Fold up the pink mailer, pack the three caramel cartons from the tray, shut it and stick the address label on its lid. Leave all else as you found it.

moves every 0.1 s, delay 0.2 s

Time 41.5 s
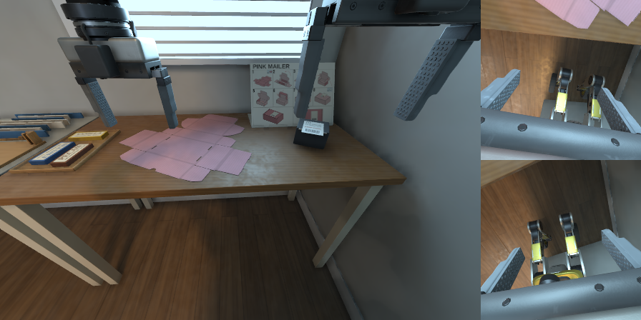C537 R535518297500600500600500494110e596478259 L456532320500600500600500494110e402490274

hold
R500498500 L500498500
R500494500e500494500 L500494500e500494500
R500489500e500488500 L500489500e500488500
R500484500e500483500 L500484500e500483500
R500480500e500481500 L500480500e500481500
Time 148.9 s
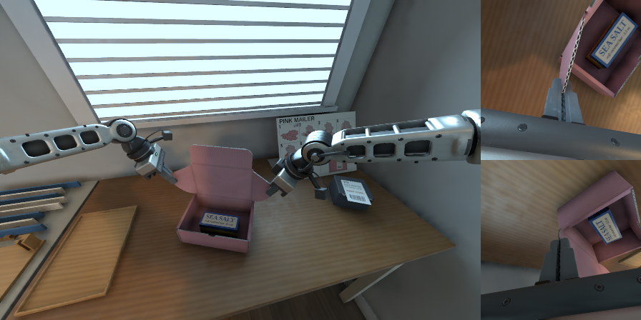C537 R525597336465591524441499419002e600520287 L447597349540591512531499405002e390535281

R489500492499523499500 L507500489499477500500
R489500493500524499500 L508499490499477500500
R488500494500524499500 L509500490500477500500
R488500495500523499500 L509500491500476500500
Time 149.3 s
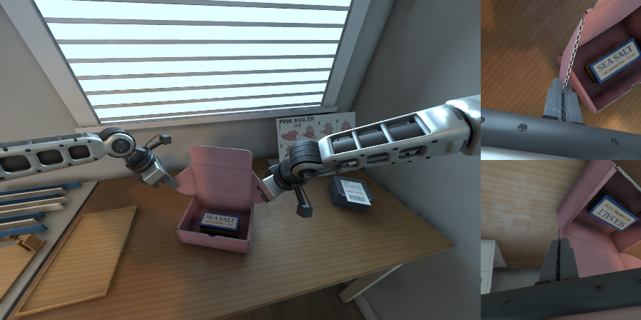C537 R520597332477591535416499446002e594514290 L449597344533591526563500422002e386534276

R488500496500523500500e472499511 L510500492500476500500
R487500497500524500500e471498510 L511500493500477500500
R487500498500524500500e469501510 L511500495500477500500e510497513
R487500499500523500500 L512500496500476500500e512496516
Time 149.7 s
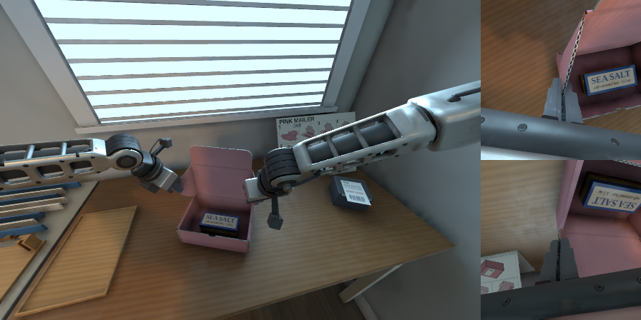C537 R515597330491591541402500480002e584513294 L454597340521591536586500450002e386533276

R487500501500523500500 L512500496500476500500
R488501500501521500500 L511501496501478500500
R493505496508513499500 L506505494507487498500
R497509491515504497500 L500509491514496497500
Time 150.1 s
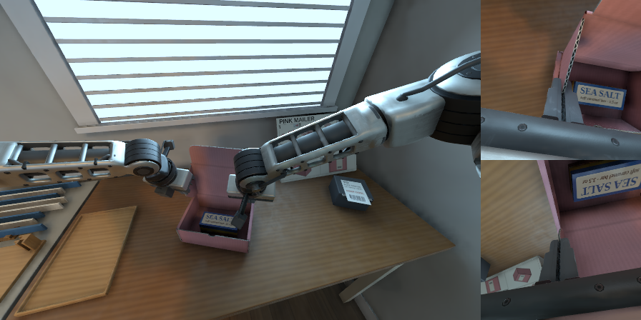C537 R509597330507591542401500516002e571513298 L459597338507591542599500484002e391532283

R499512489518500496500 L497512488518500497500
R500514489519498496500e469507502 L496514489519502498500
R501515490519496495500e468511502 L496515491520504498500
R502515490519495494500e472524503 L495515492519505499500
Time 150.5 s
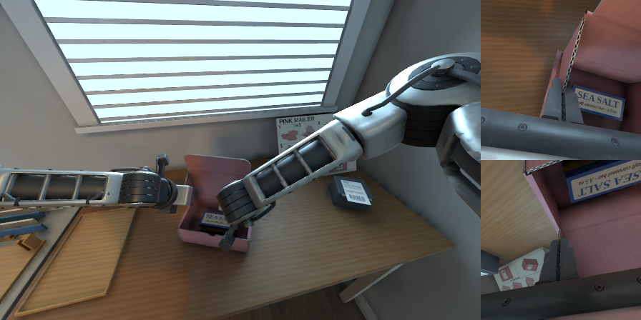C537 R508601326512578561402498522002e561515300 L459601334507578562599499490002e389537281

R501515492518497494500e480538504 L496515493518504499500
R500513494516498495500e487542503 L497513494516502499500
R501508496510499497500e493526501 L499508497509501500500
Re498510500 L500503499503500500500
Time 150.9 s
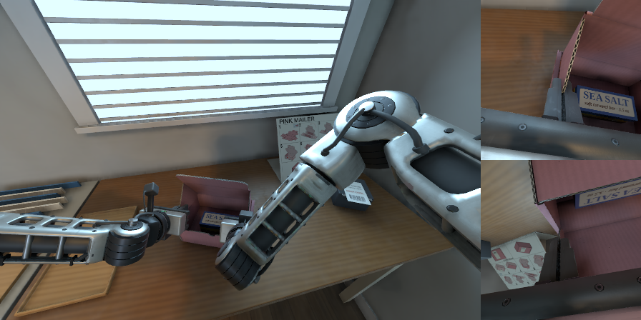C537 R508608322513556582401500515002e549525301 L458608330514556582599500483002e385547273

L500500500
hold
L500500500500500501516
hold
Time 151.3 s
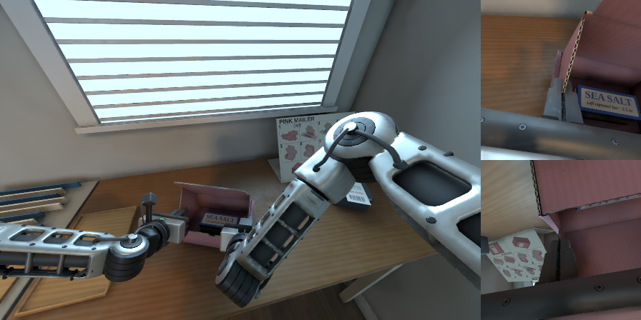C537 R508609321513552585401501514002e548532301 L457609330514551585599501483002e385550272

hold
hold
L499500499498500500500
L495505490492499500500
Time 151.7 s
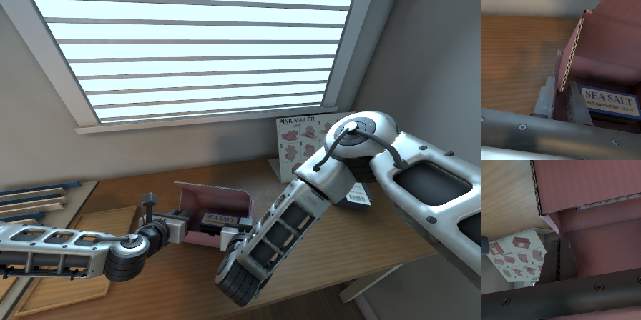C537 R508609322513552585401501514002e548532301 L457609330514551585599501483018e386550272

L488509483486499501500
L472502490484500503503
L460490501485503505500
L469477506488511507500
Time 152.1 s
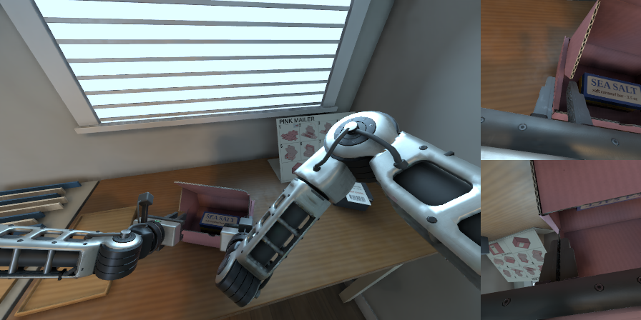C537 R508609322513552585401501514002e548532301 L453612325513564576599500483018e383548270

L484468507490518510507
L494463507490523512500
L498462507490525512500
L500461506490527512508
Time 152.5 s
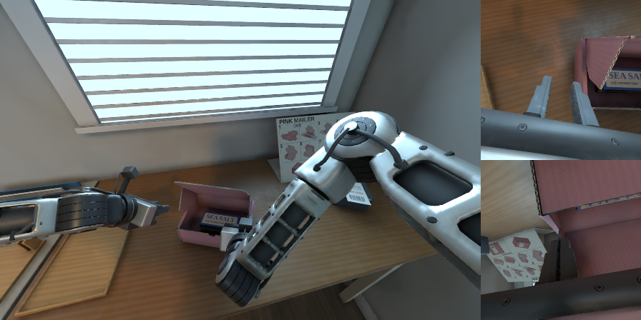C537 R508609322513552585401501514002e548532301 L442600328516578561593508464028e376537256

L501460506490529513500e506481514
L505462505490529513508
L511468505490529513500
L518476505490529513509
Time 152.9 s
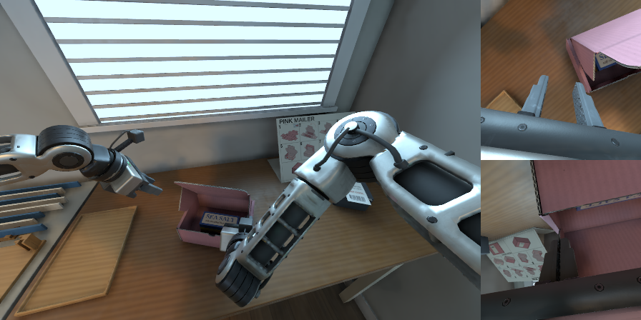C537 R508609322513552585401501514002e548532301 L442582331522589541568516428044e377530258

L524482505490529513500
R500500501 L529487504490529514508
L532491504491529514500
L537495504492527512509e543483539
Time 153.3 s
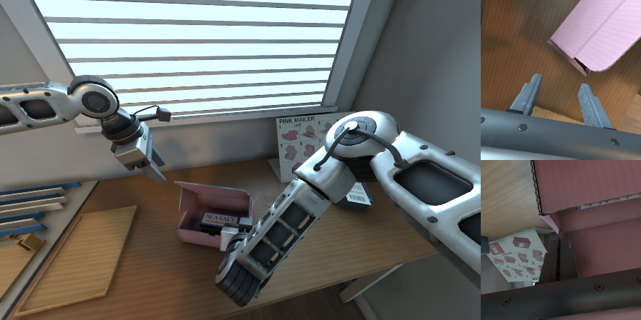C537 R508609321513552585401501514002e548532301 L450572333516597517527512404061e386520273

L543500502493523510500e547486536
L544507498495516507506e543494530
L540515493498507503500e533500521
L527523489
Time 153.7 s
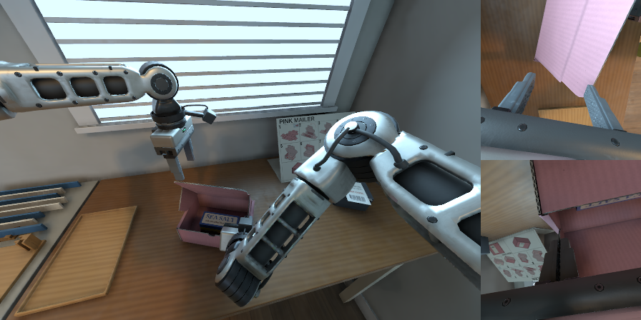C537 R508609322513552584401501514002e548532301 L468571334502600501488501401076e405513291

L513532486
L503538489501499499500
L499538493
L499537501503499499500
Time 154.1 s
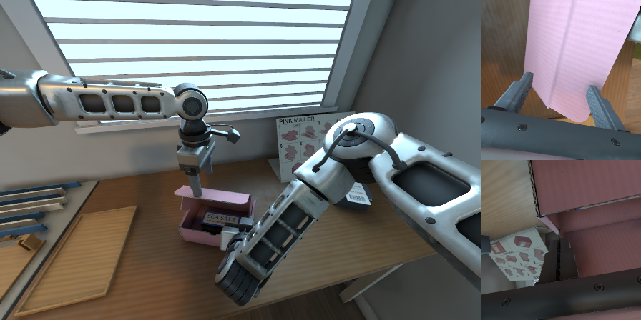C537 R509609322514551585401501516002e548533301 L477581329499600499483499401076e413515297

L501535511505499498500e502514504
L501527513509499498489e501508502
L500516508515499497500
L499507504515499497471
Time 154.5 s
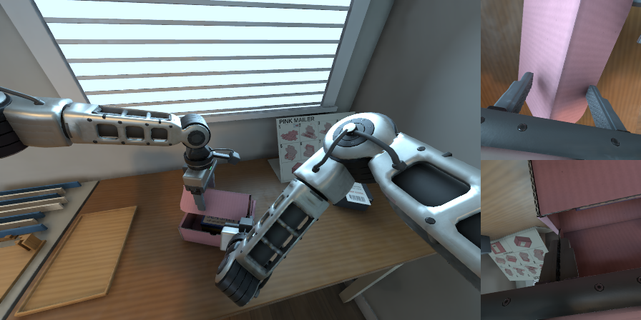C537 R509609322514551585401501516002e548533301 L478596331500600504484504401076e414522299

L499502502
hold
hold
hold
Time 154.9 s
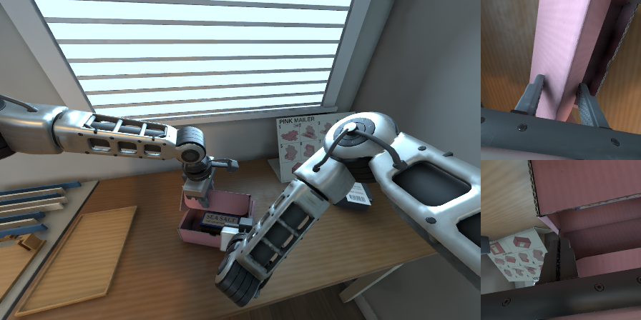C537 R509609322513551585401501515002e548533301 L478598332503598519484519403046e411522298

hold
R499500500500500500516
hold
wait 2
R501503494496500501500
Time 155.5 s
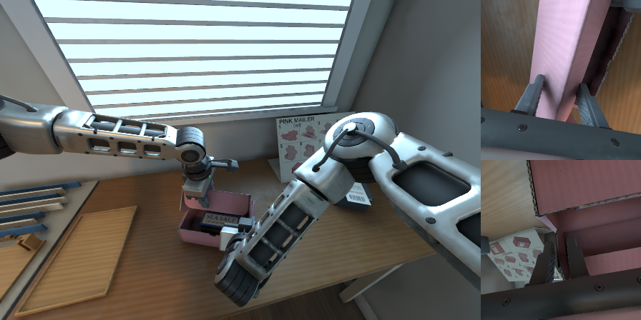C537 R508609322513551585401501515018e548533301 L478598332503598519484519403046e411522298

R503508482488501503500
R515506480484502503503
R533498486483501503500e544479500
R539489498480500503504e559465494 L500504497503500499500
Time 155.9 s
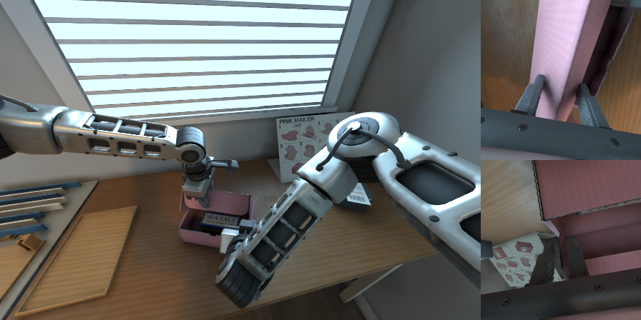C537 R509611318513559580401500515018e550533301 L478598332503598519484519403046e411522298

R532483509474500504500e564460485 L499509493509500499500
R522479517469501504503 L498512490513500498500
R515475523468501505500e549480480 L498513490513500497500
R512473525467500506504e536499486 L498514490512500497500
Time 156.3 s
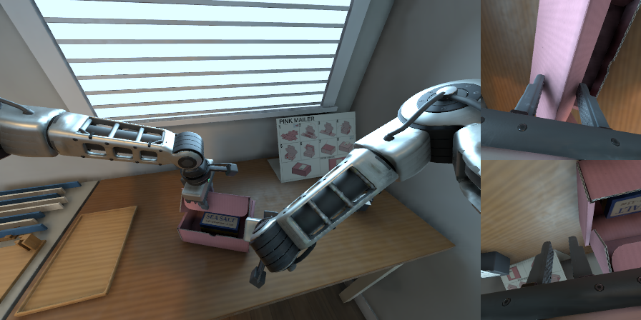C537 R523607316510581557401501516023e574520299 L477599331503597526484526405046e410523297

R513473524466500506500e519508494 L498515491512500498500
R509479516474499506500e504507500 L498515491512500498503
R502491506488499503500e500504501 L498514492511500498500
Re499502501 L499513494510500498500
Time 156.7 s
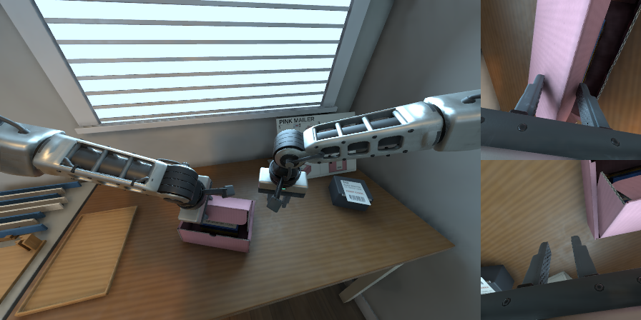C537 R530595327503599511402501517030e589516293 L477605327507589545485546412046e407527296

R500500499 L499512495509500498500
R500500499500500500500 L499510495503500499500
L498506493492500501500
L498502492484500503507
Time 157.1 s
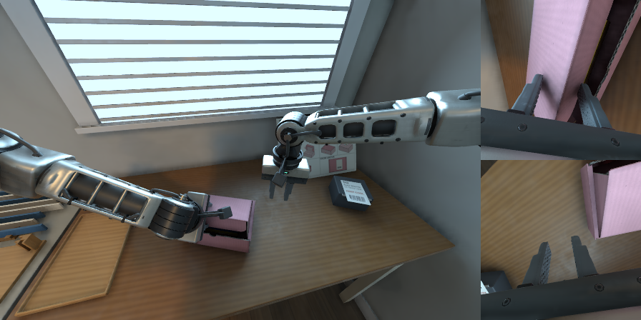C537 R530593329500600500401500516030e590517293 L476610325509580560487560421050e407535296

L498500492482500503500
L499501491481500503515
L499502491481499503500e505487503
L499505491482500503508e508492504
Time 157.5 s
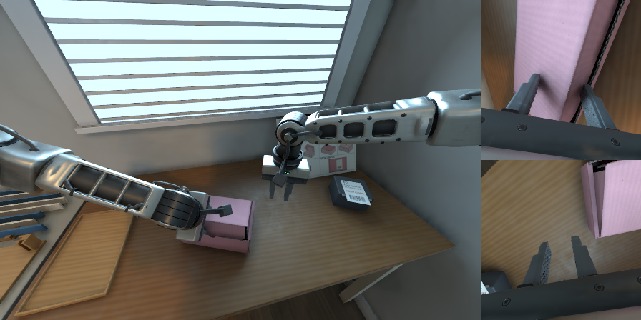C537 R530593329500600500401500517030e590517293 L476611322507589544485545412058e407531296

L498508492483500503500e507497504
L499510494485500502500
L499512495488500502500
L499512496492500501500
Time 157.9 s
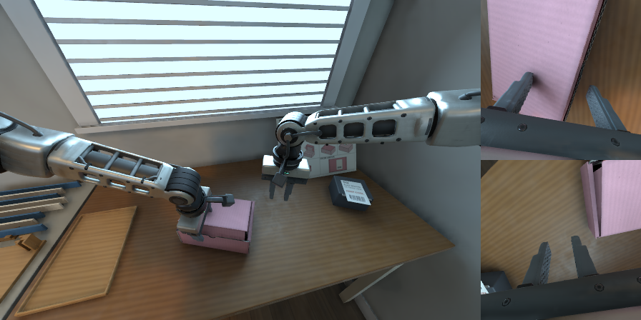C537 R530593329500600500401500516030e590517293 L475613318503598519484519403076e409527298

L500511497
L500509499
L500506499
L499504499
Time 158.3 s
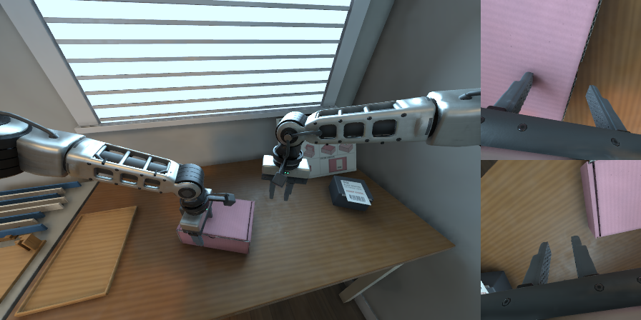C537 R530593329500600500401500516030e590517293 L475617317502600507484507402076e411530299

hold
hold
L496490500
L492477501
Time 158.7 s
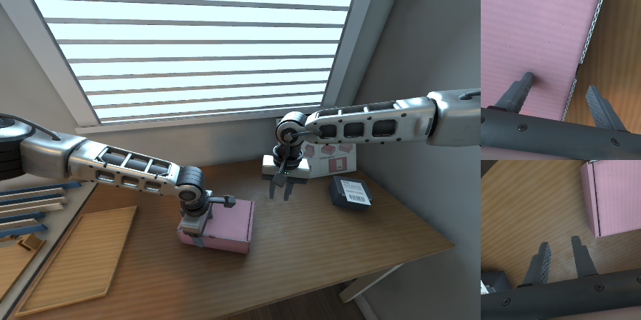C537 R530593329500600500401500516030e590517293 L475618317502600508484508402076e411531299

L491469502
L492470501
L496482501e495488495
hold
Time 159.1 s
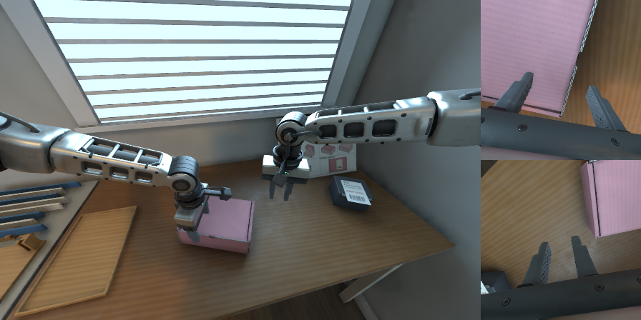C537 R530593329500600500401500516030e590517293 L473610317502600507484507402076e408526296

L500500500
hold
B499500499
B490500491
B475500478
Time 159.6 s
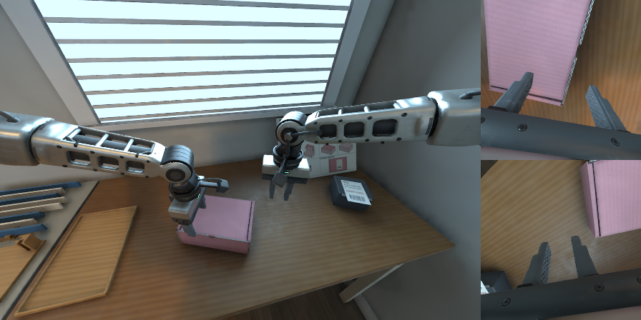C537 R530593329500600500401500516030e590517293 L471605317501600507484507402076e406523295

R501499498 L501499498 B461501466
B455502461
B459502464
B471501474
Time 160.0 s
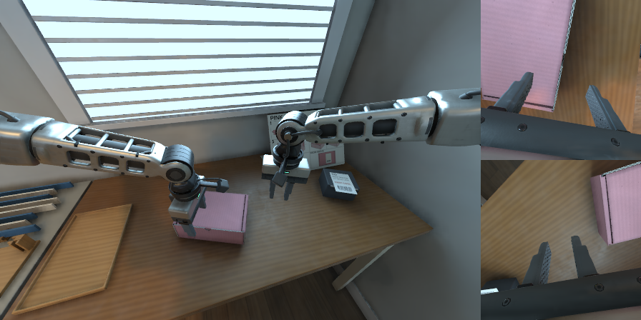C537 R530593329500600500401500517030e590517293 L471605317501600507484507402076e406523295

B488500489
L499501502
hold
hold
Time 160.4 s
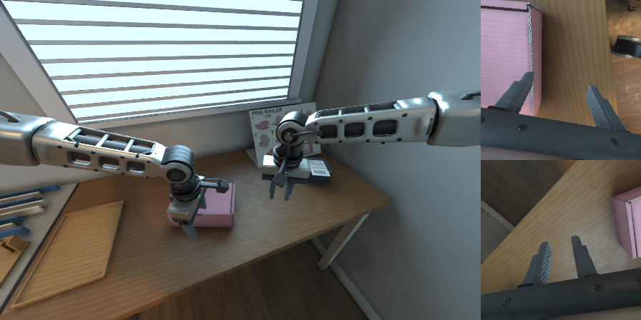C536 R530592329500600501401500516030e590518294 L471605318501600507484507402076e406523296

hold
hold
hold
R517503511506509509500 L494496512499486500493
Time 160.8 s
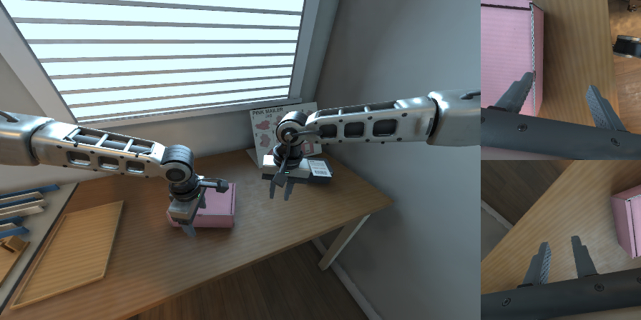C537 R530593329500600500401500517030e590517293 L471605318501600507484507402076e406523295

R535505522511518519500 L488491523499473499487
R544506526513521523500 L487489527499469499500
R543505526513520522500 L486490527499468499493
R542505527513520522500 L486490527499468499500e501496500
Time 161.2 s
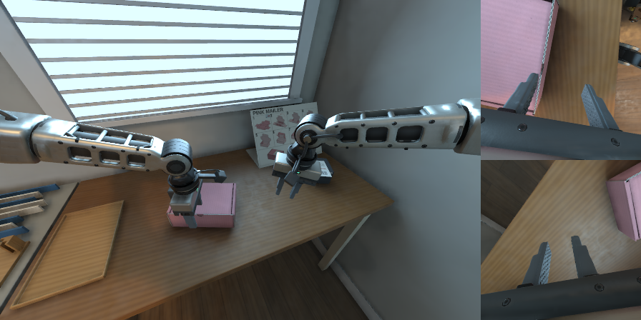C537 R538594334487599509406485529030e601520287 L469603323501600506504506400063e405523294

R543506527513520522500 L486490526499469500494e503494501
R545507526513520521500 L487490526499469500500e504496502
R545508526513520520500 L487490527499469499493e504497502
R545509525512519520500 L486490527499469499500
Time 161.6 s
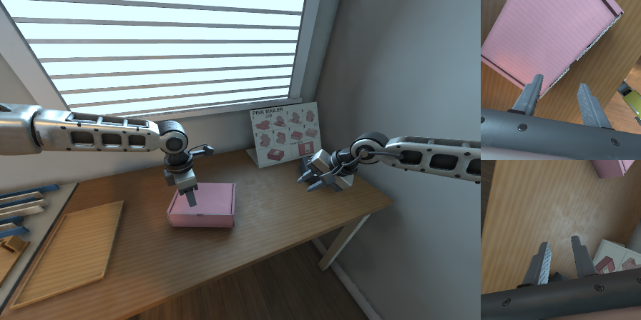C537 R557596345462585536430448548030e619530270 L463598335499600504551504414050e405522294

R545510525512518519500 L486490526499469499494
R545511524511517517500 L487491525499470499500
R544511522510516516500 L488491525499471500493
R545512522511516517500e495538492 L488491525499470500500
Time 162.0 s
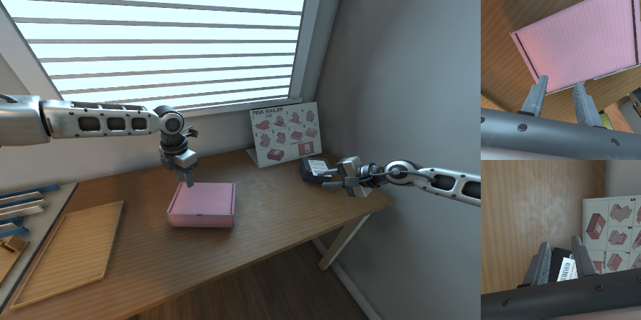C537 R577600357453562563465422552030e625541259 L456594346499600502585502448037e407521295

R545513521511516517500e491539495 L488491525499470499500
R532509514508512512500 L491494518500480499500
R512504505 L496498506500493500500
hold
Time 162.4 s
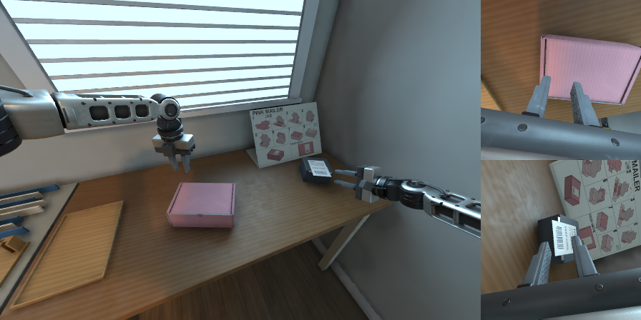C537 R597605367458539582499410543030e624557255 L451590358500600500600500492030e412521298

L500500500
hold
hold
hold
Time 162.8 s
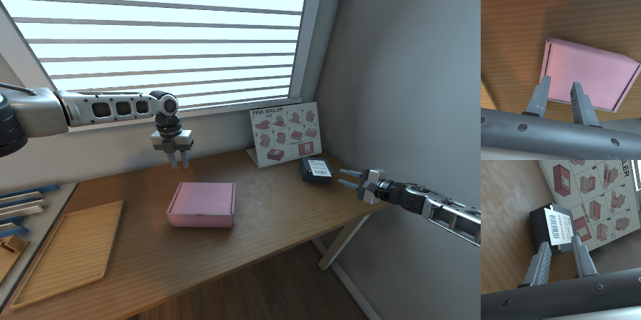C537 R600606368460535585505409540030e623560255 L450589359500600500600500498030e413521299

R499499500
hold
R499500500
R499500500
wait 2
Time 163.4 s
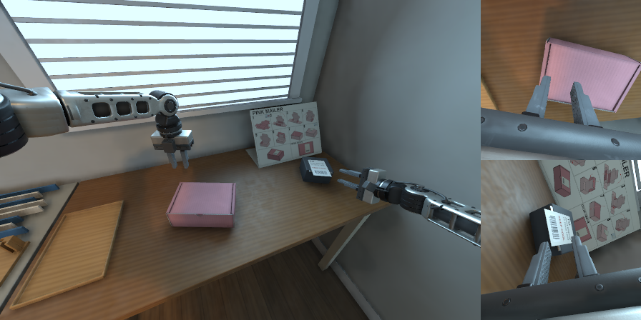C537 R600606368460535585505409540030e623560255 L450589359500600500600500498030e413521299

R496515509
R492528519
R488527527
R487517530500500500500
R488509524
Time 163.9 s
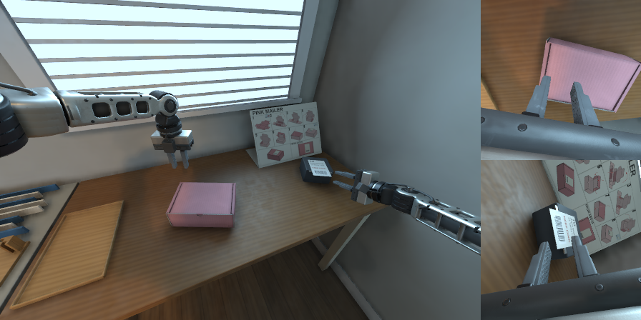C537 R598612372460535584505409541030e618565259 L450589359500600500600500498030e413521299

R492504516
hold
hold
R501500500
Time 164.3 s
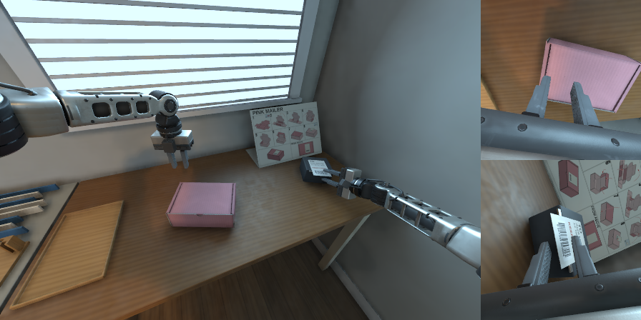C537 R593617383460535584505409541030e608569270 L450589359500600500600500498030e413521299

hold
hold
R500500500500500500470
hold
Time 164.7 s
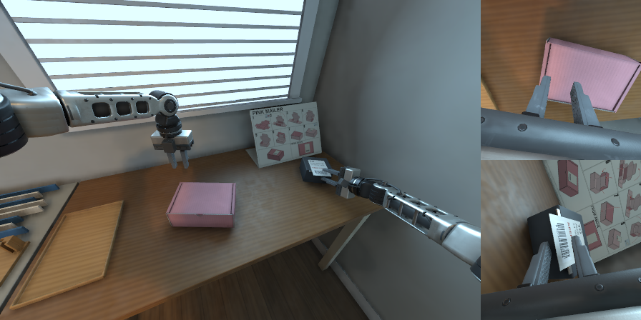C537 R593617383460535584505409541030e607569271 L450589359500600500600500498030e413521299

hold
hold
R500509498
R499506496
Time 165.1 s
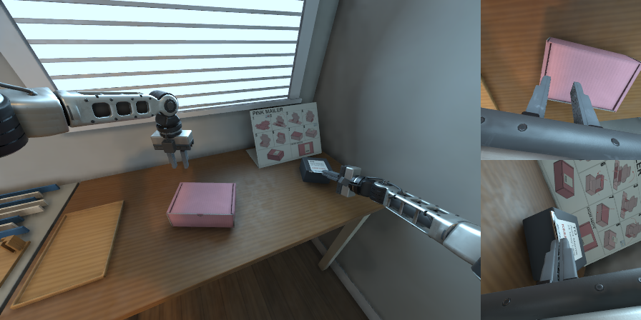C536 R593615384460534585505408539000e608569271 L450589359500600500600500498030e413521299

R499501492
R498493488
R499483487
R499473487
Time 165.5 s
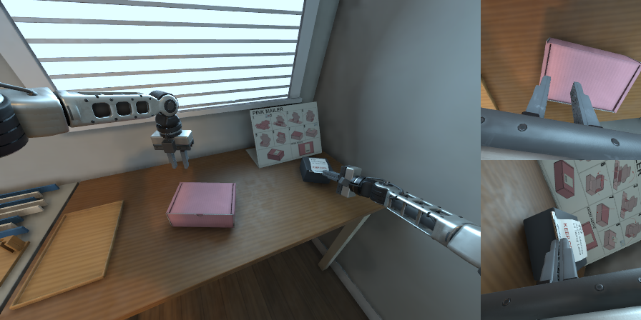C537 R593615382460534585505408539000e610568269 L450589359500600500600500498030e413521298

R499468484
R498461484
R498462485
R499477491
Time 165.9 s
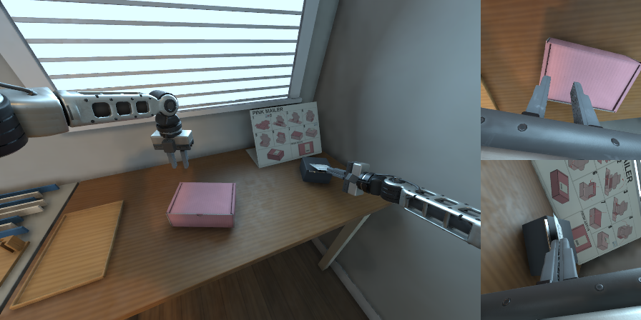C537 R592604376460535585505409540000e619560262 L450589359500600500600500498030e413521299

R499493497
hold
R500500501
R496500500
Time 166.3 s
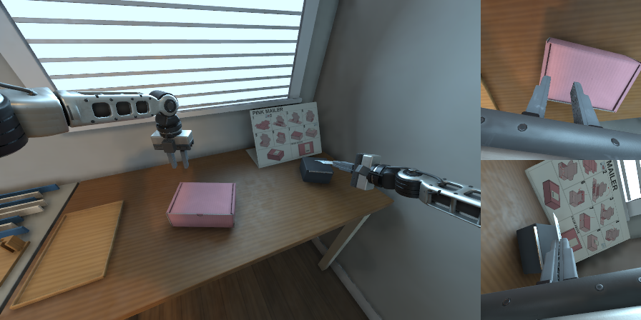C537 R592594372460536584505409541000e624551258 L450589359500600500600500498030e413521299

R477500495500499500500
R457499491
R448499489500499500500
R446500488500498500500
